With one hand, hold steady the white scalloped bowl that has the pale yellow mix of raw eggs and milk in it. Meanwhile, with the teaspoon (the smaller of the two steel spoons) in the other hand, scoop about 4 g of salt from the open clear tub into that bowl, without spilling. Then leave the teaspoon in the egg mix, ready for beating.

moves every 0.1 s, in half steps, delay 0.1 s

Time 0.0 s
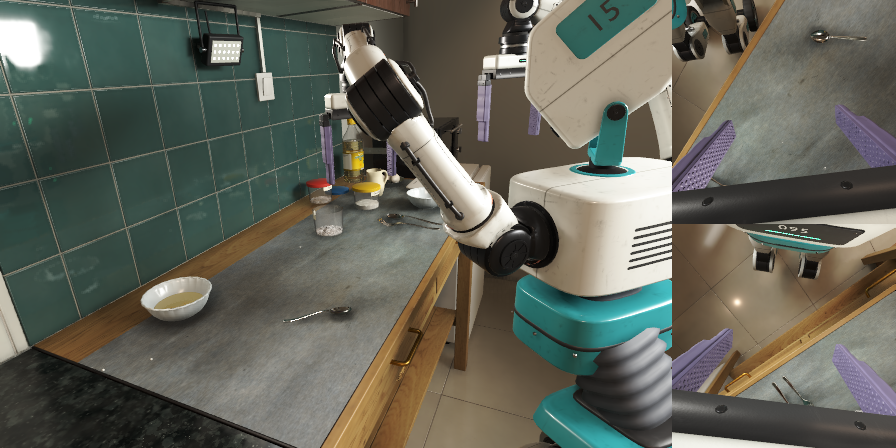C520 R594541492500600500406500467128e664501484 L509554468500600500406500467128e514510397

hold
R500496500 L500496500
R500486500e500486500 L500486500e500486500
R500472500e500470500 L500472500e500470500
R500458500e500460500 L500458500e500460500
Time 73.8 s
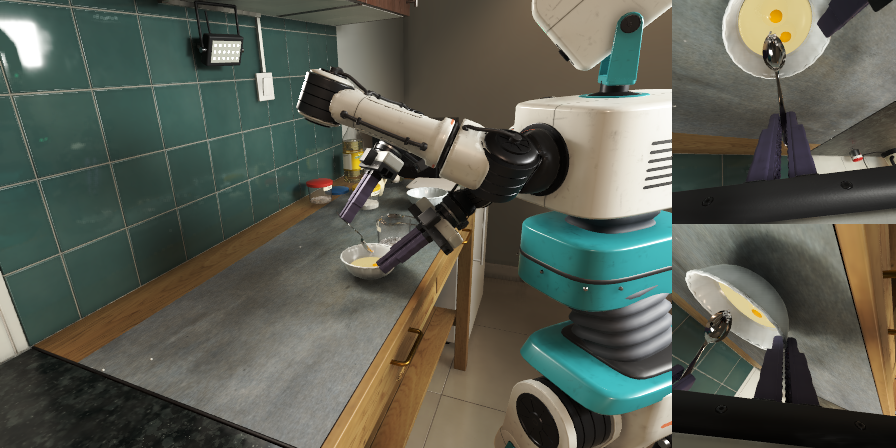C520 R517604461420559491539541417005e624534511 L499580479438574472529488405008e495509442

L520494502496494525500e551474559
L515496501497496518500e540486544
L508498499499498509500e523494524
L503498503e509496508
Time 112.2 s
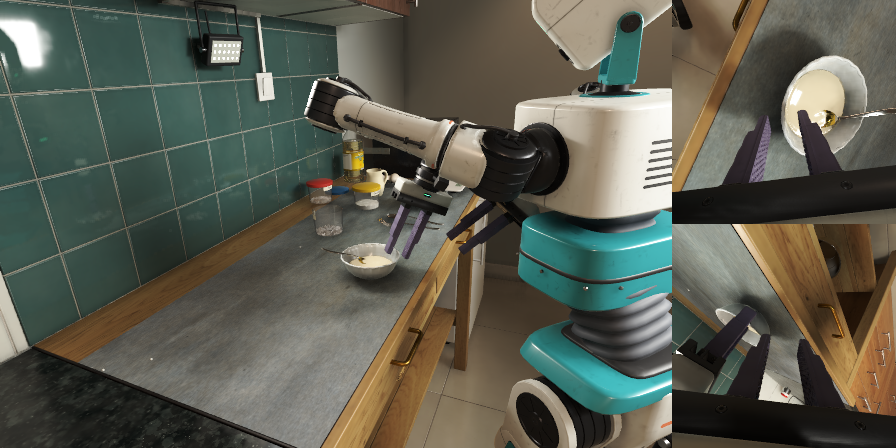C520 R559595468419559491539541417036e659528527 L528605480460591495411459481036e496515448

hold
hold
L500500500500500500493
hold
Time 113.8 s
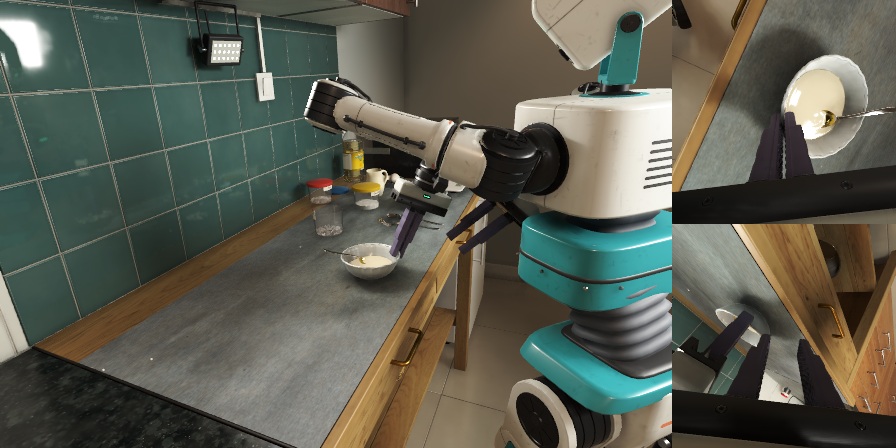C520 R559595468419559491539541417036e659528527 L527606481459591495411459481005e496515448

L495500497500500500497
L487500494
L481500494e491496480
L474500492
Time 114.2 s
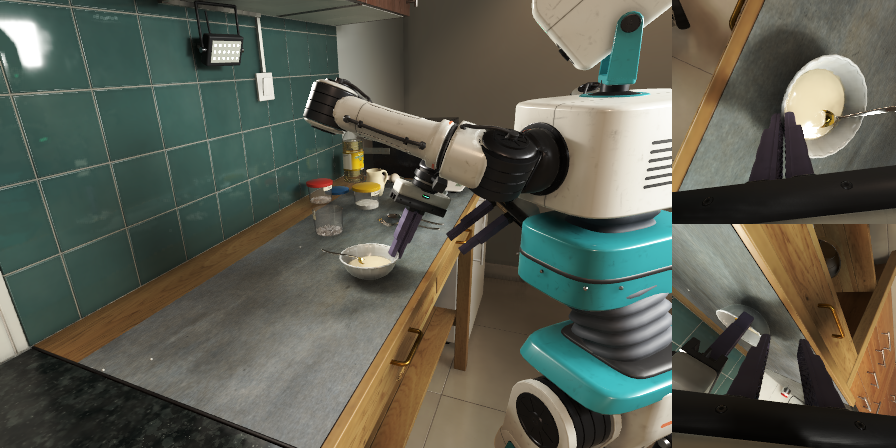C520 R559595468419559491539541417036e659528527 L526606480459591495411459481004e495515447

L466502488
L460502486
L454502484e470524442
L450500483e470534436
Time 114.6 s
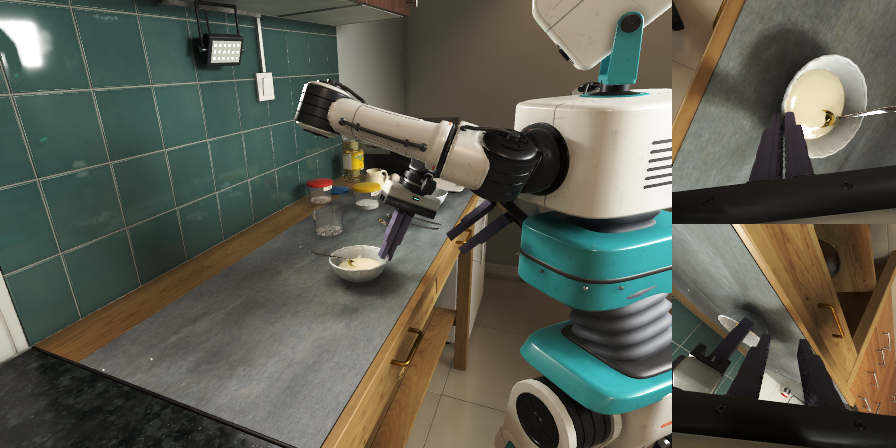C520 R559595468419559491539541417036e659528528 L519606478459591495411459481004e491516440

L446500482
L445502480
L445502480
L446502482e484538432
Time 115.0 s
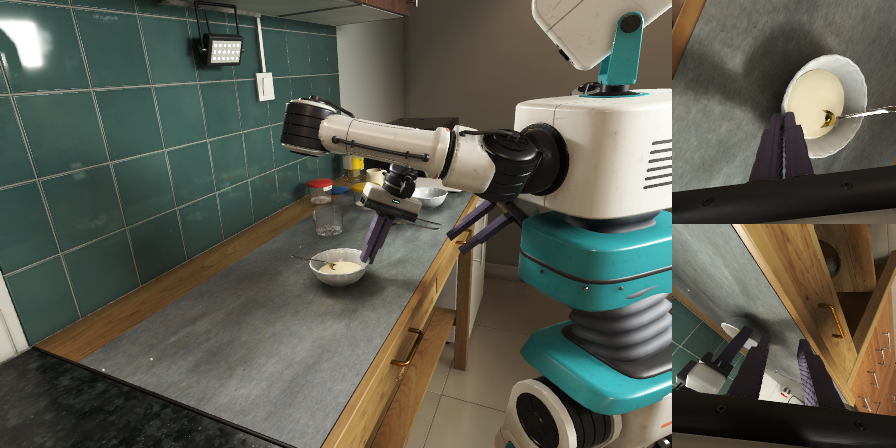C520 R559595468419559491539541417036e659528528 L508606474459591495411459481004e486522426

L446500482
L445502480
L446502482
L446502482
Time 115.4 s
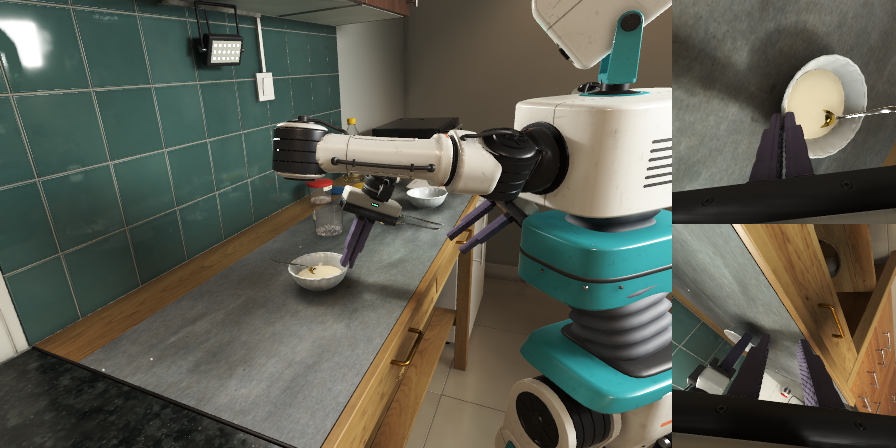C520 R559595468419559491539541417036e659528528 L496606470459591495411459481004e483529412

R500500500 L446502482
L445500480
L445500480
L446502482
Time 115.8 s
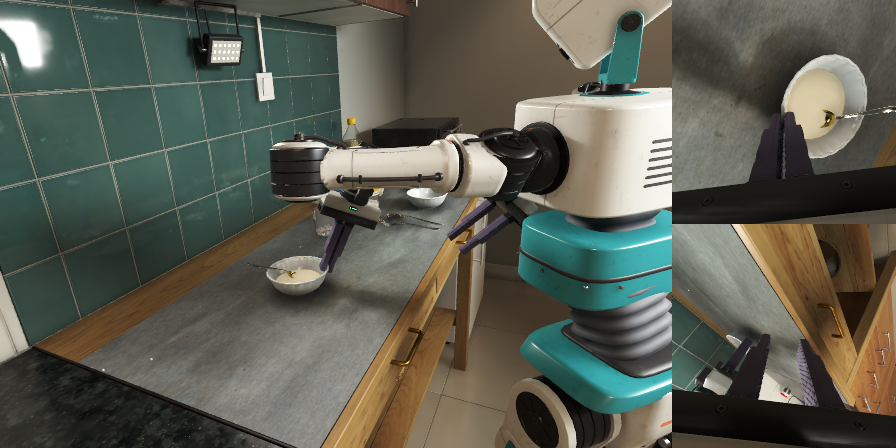C520 R559595468419559491539541417036e659528528 L484606466459591495411459481004e484534400

L446502482
L446502482
L445502480
L445502480
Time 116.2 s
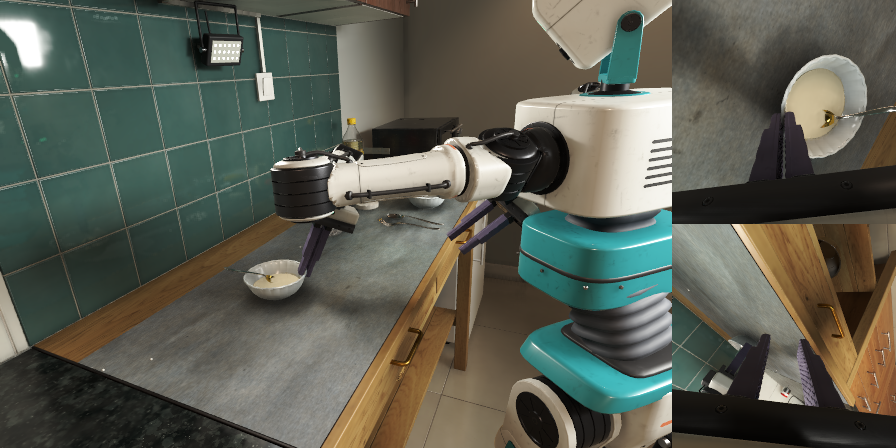C520 R559595468419559491539541417036e659528528 L472606462459591495411459481004e485538392

L446502482
L446502482
L447502480
L447502480
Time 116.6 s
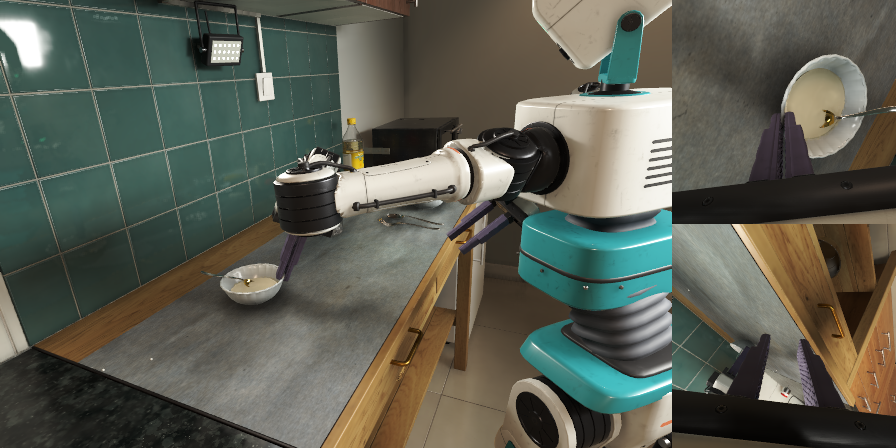C520 R559595468419559491539541417036e659528528 L460606458459591495411459481004e487541387

L446500482
L444502483
L446502482
L447502480e503510497
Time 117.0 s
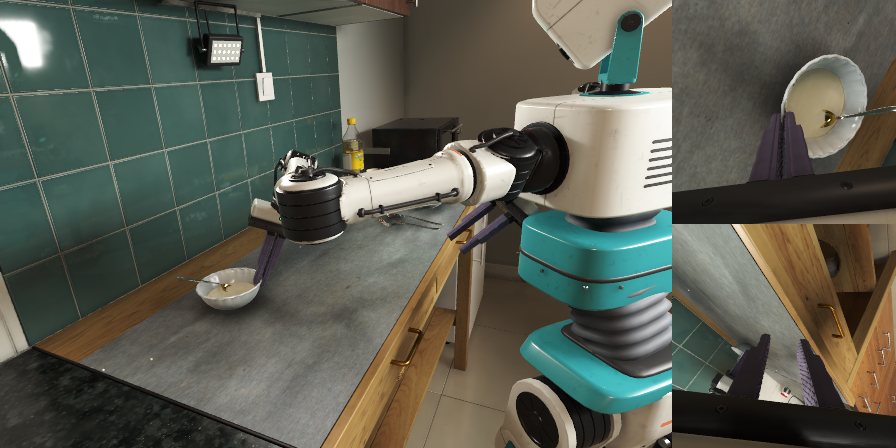C520 R559595468419559491539541417036e659528528 L448606454459591495411459481004e488542384

L445502480
L448500484
L453502484
L458502487
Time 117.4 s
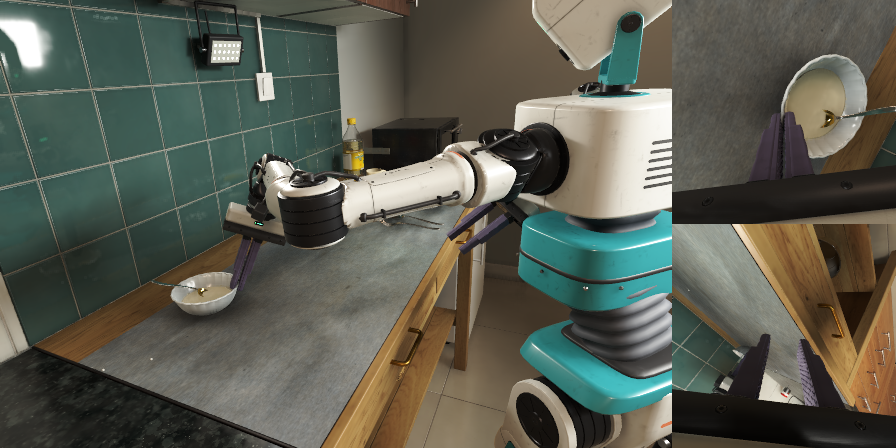C520 R559595468419559491539541417036e659528528 L436606450459591495411459481004e489544383

L464502487
L472500491
L478500492
L484500497
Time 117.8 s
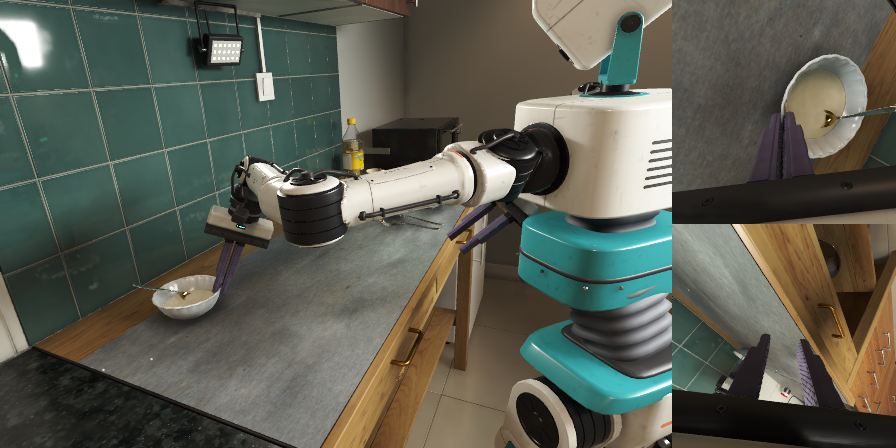C520 R559595468419559491539541417036e659528528 L428606448459591495411459481004e488543383

L491502497
L496502499
hold
hold
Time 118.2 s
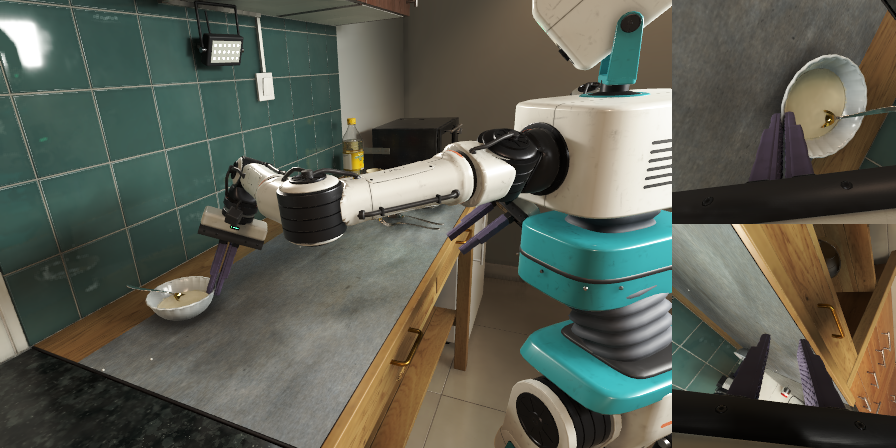C520 R559595468419559491539541417036e659528528 L426606447459591495411459481004e488543384

hold
hold
hold
hold
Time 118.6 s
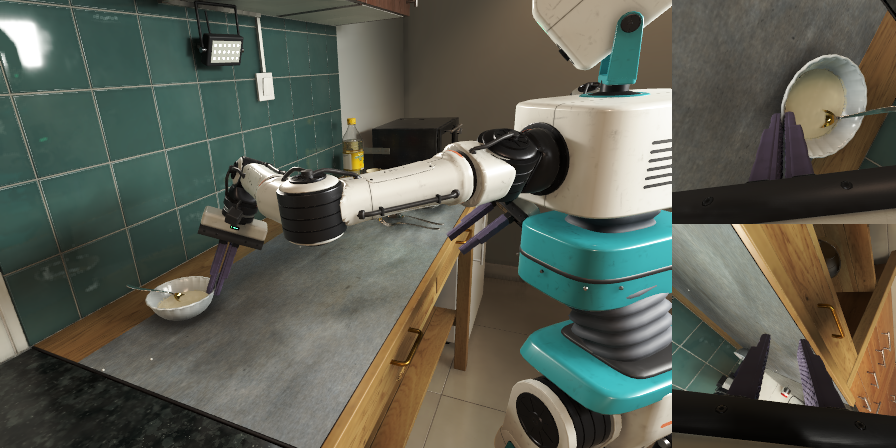C520 R559595468419559491539541417036e659528528 L426606447459591495411458481004e488543384

hold
hold
hold
hold
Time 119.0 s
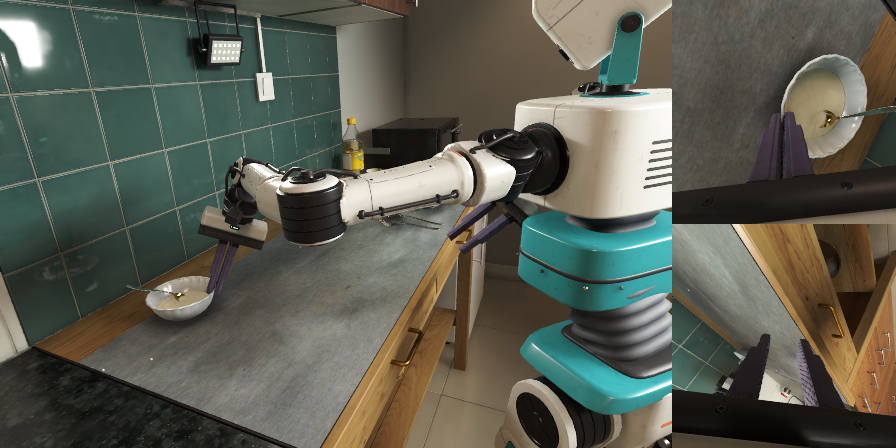C520 R559595468419559491539541417036e659528528 L426606447459591495411458481004e488543384

hold
hold
hold
hold
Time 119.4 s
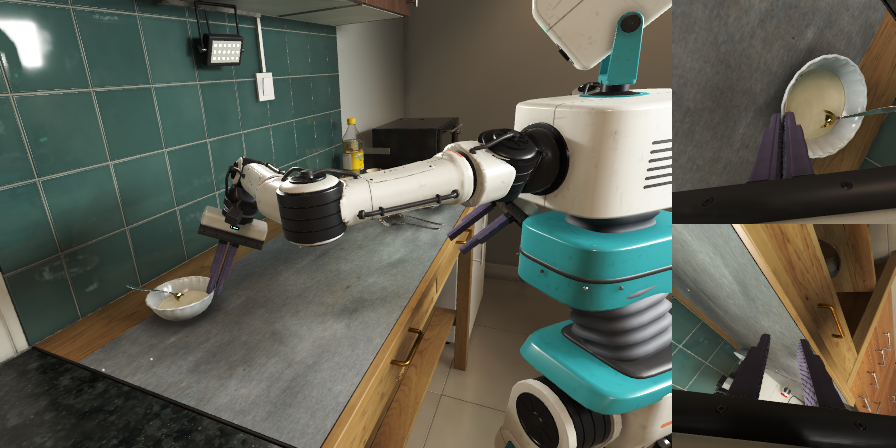C520 R559595468419559491539541417036e659528528 L426606447459591495411458481004e488543384

hold
hold
hold
hold
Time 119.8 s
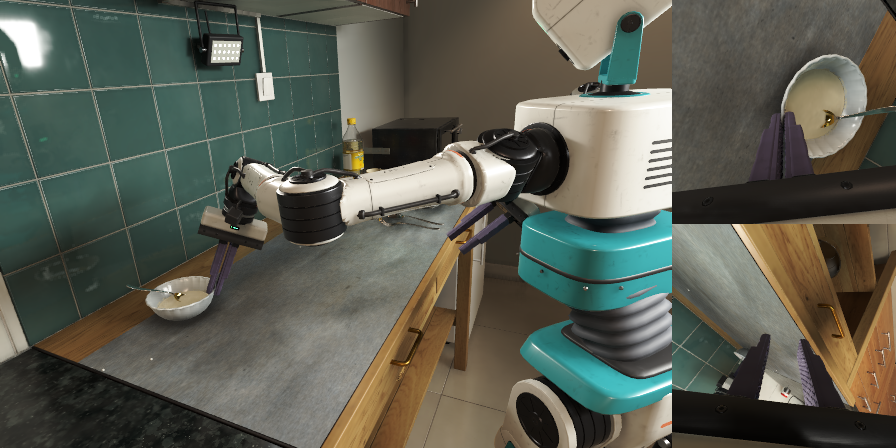C520 R559595468419559491539541417036e659528528 L426606447459591495411458481004e488543384

hold
hold
hold
hold
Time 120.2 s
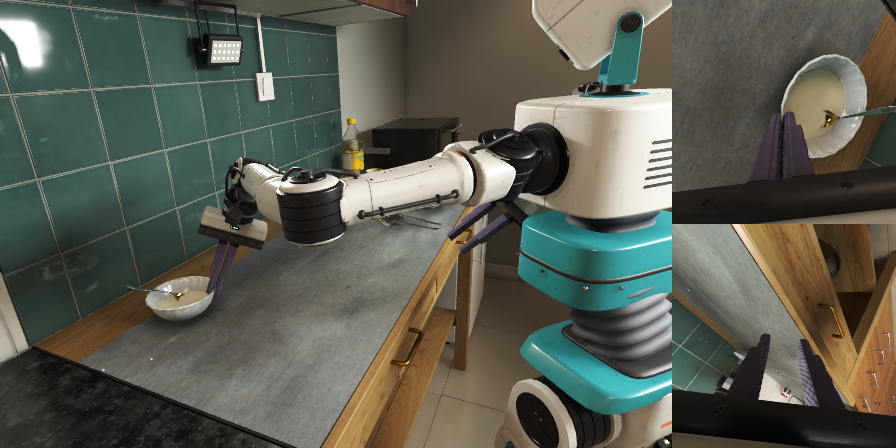C520 R559595468419559491539541417036e659528528 L426606447459591495411458481004e488543384

hold
hold
hold
hold
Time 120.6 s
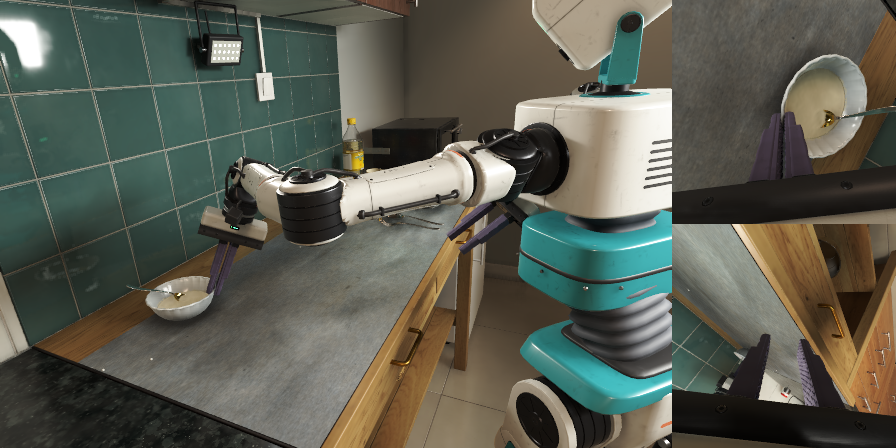C520 R559595468419559491539541417036e659528528 L426606447459591495411458481004e488543384

hold
hold
hold
hold
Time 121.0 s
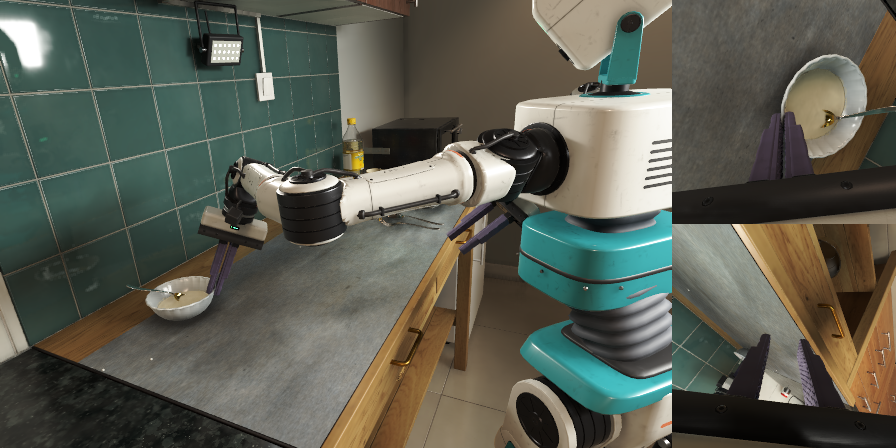C520 R559595468419559491539541417036e659528528 L426606447459591495411458481004e488543384

hold
hold
hold
hold
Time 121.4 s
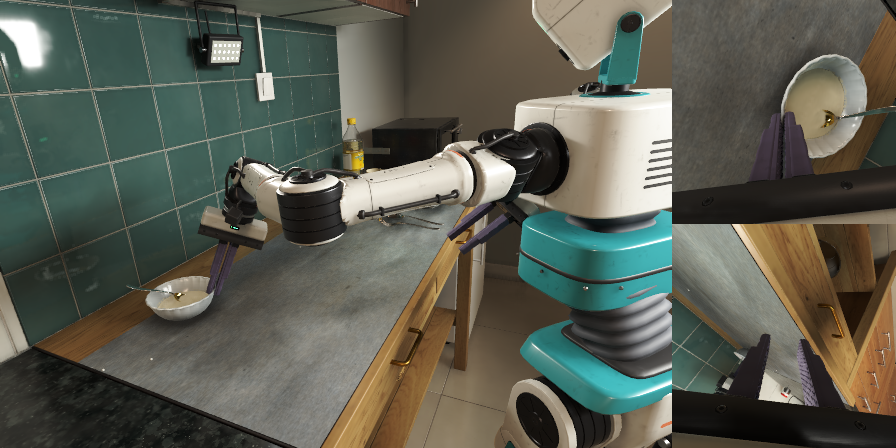C520 R559595468419559491539541417036e659528528 L426606447459591495411458481004e488543384

hold
hold
hold
hold
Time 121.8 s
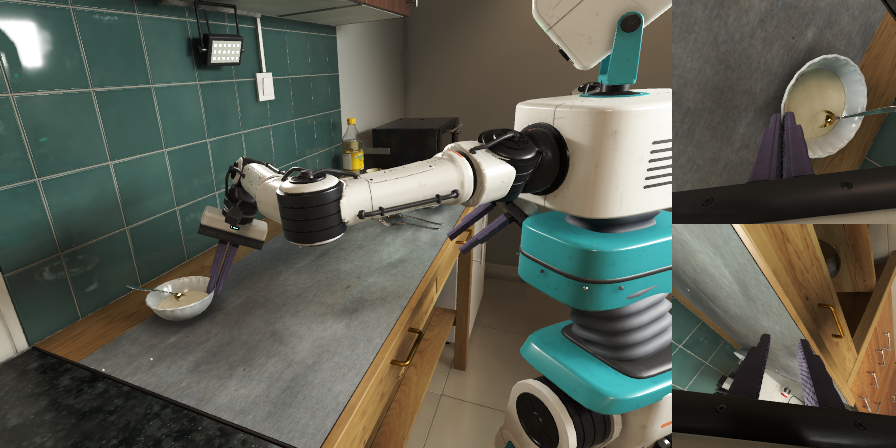C520 R559595468419559491539541417036e659528528 L426606447459591495411458481004e488543384

hold
hold
hold
hold
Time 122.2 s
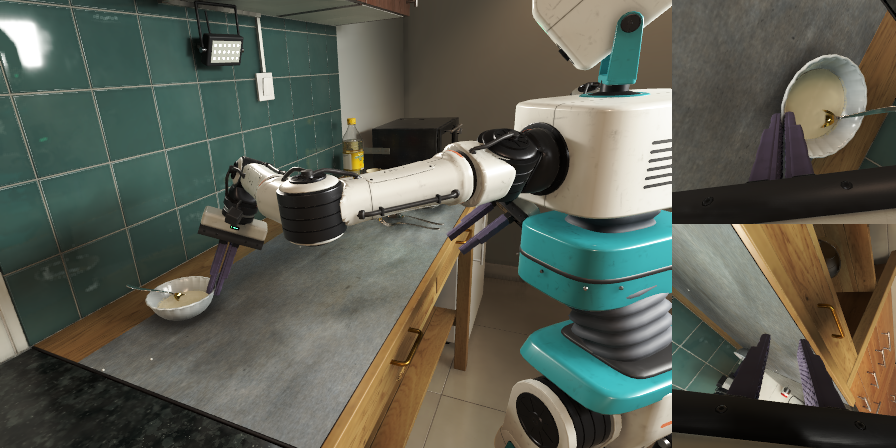C520 R559595468419559491539541417036e659528528 L426606447459591495411458481004e488543384

hold
hold
L500500500501500497532
hold
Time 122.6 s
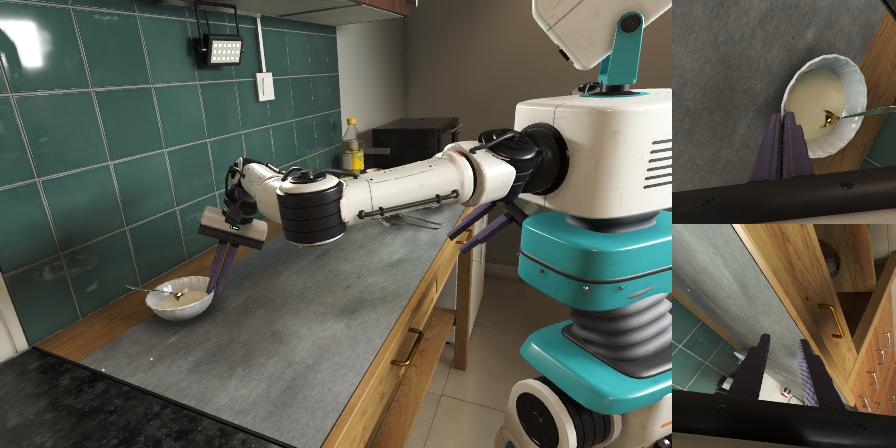C520 R559595468419559491539541417036e659528528 L426606447459591495411458481004e488543384

hold
L500502500
hold
hold
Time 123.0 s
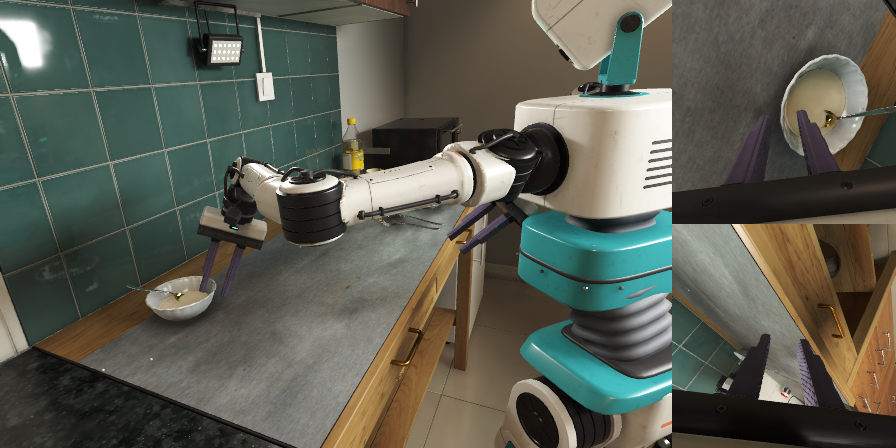C520 R559595468419559491539541417036e659528528 L426606447459591495411459481036e488543384

L503494501
L506484500
L513470502
L523456501
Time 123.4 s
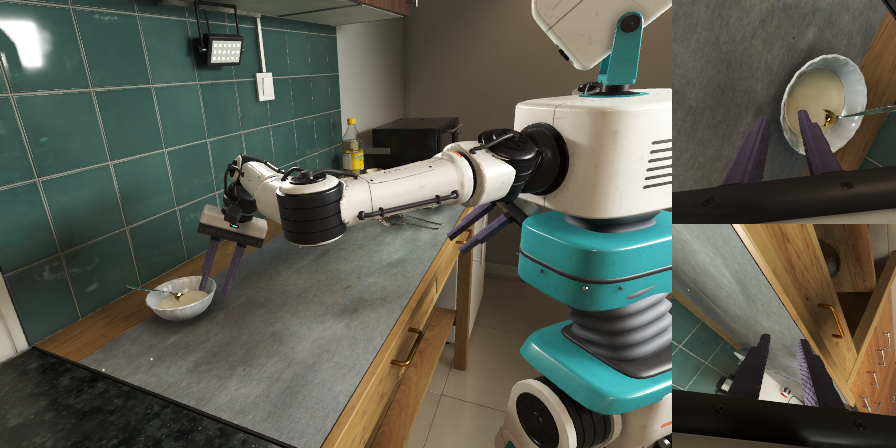C520 R559595468419559491539541417036e659528528 L427604447460591495411459481036e488543384

L532444500498500501514
L540438499
L546438499
L551442496e503510497
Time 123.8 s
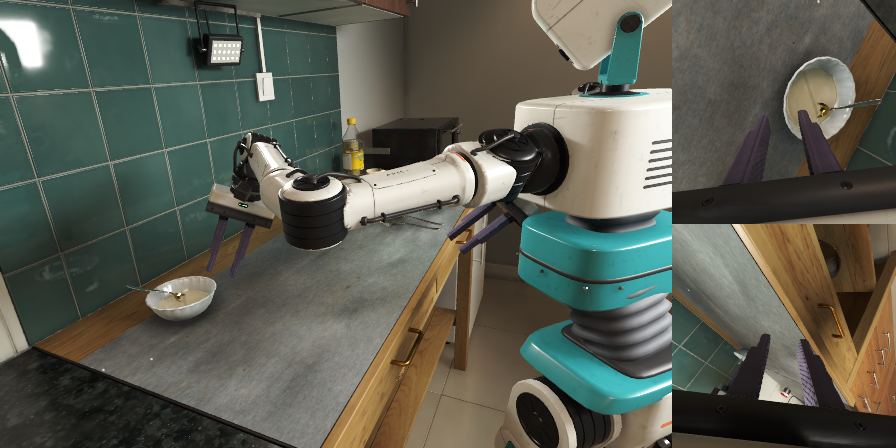C520 R559595468419559491539541417036e659528528 L433593447459591495411459481036e489543382

L553448495
L553456495
L546466493499498498500
L532478494
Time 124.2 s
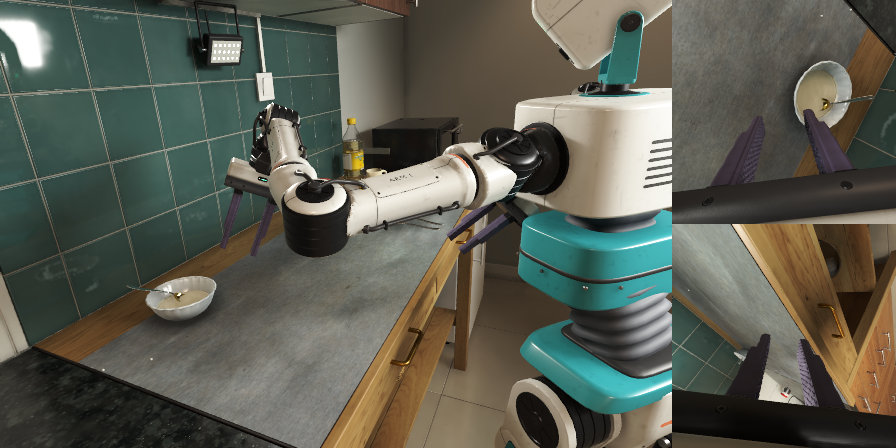C520 R559595468419559491539541417036e659528528 L445581446459591495411459481050e490545381

L518488498
L508496499
hold
hold
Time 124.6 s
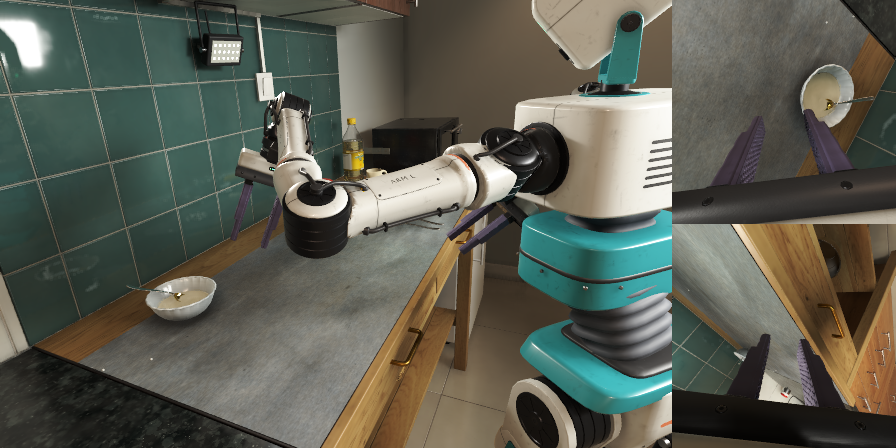C520 R559595468419559491539541417036e659528528 L449578445459591495411459481050e490545381

hold
hold
hold
hold
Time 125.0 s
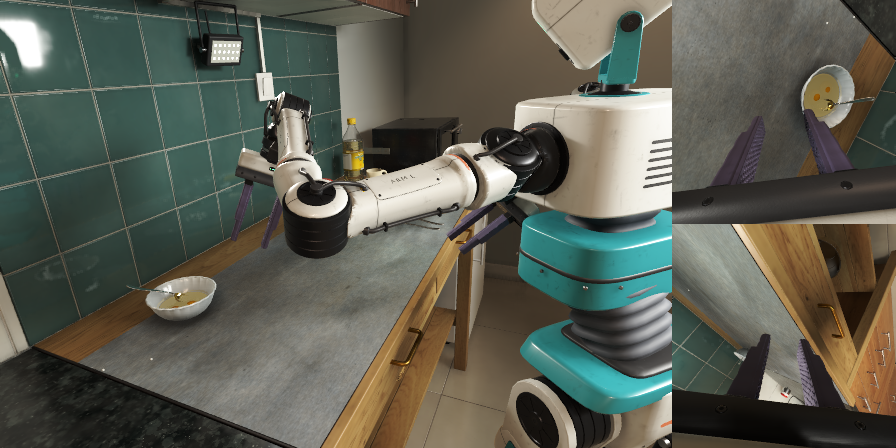C520 R559595468419559491539541417036e659528528 L449578445460591495411459481050e490545381

hold
hold
hold
hold
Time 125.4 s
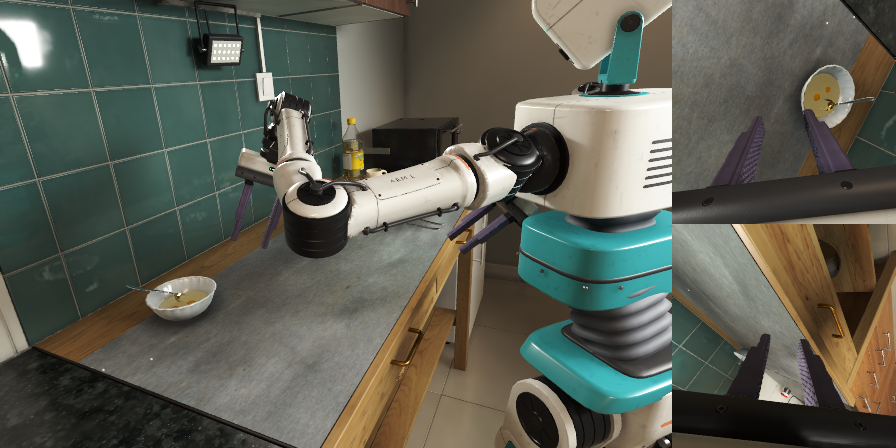C520 R559595468419559491539541417036e659528528 L449578445460591495411459481050e490545381

hold
hold
hold
hold
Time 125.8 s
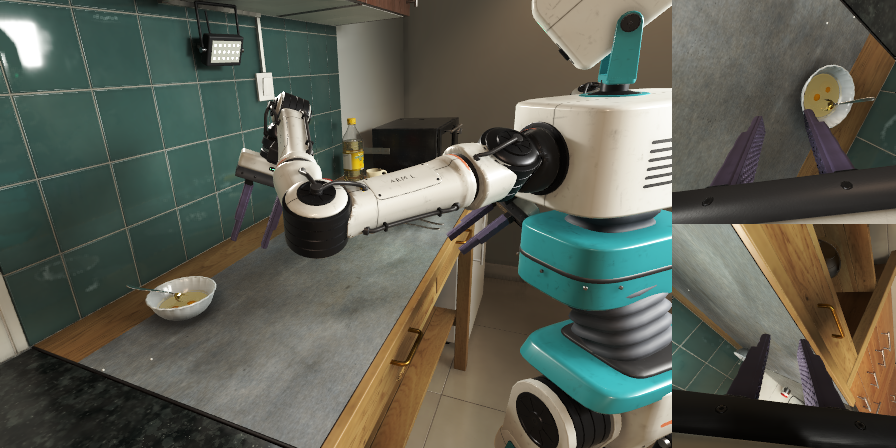C520 R559595468419559491539541417036e659528528 L449578445460591495411459481050e490545381

hold
hold
hold
hold
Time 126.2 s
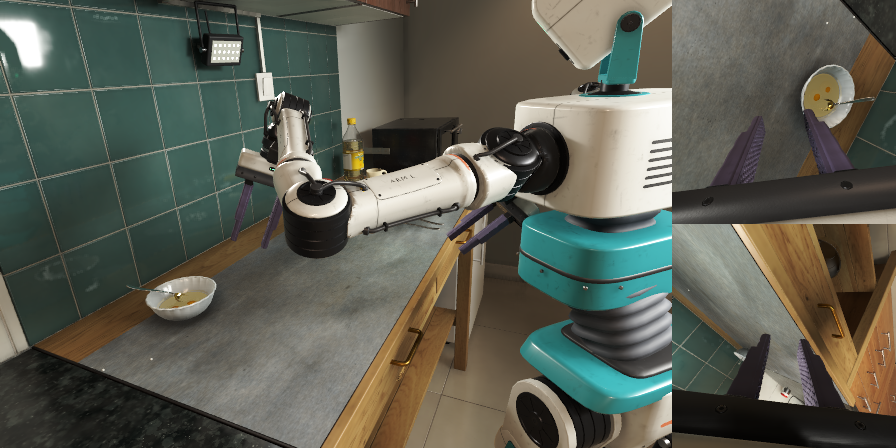C520 R559595468419559491539541417036e659528528 L449578445460591495411459481050e490545381

done
